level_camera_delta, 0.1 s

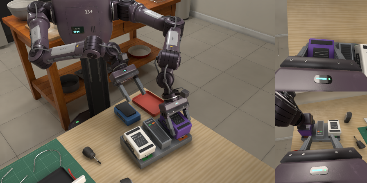R -17 650 816, 49 61 -63, -79 0 -61, 64. L 162 753 732, 30 83 -47, -85 0 -53, 74. Camera 1679, -1 61 79, 100 1 0

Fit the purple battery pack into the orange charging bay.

R500498501500500500500 L505497482499518499491
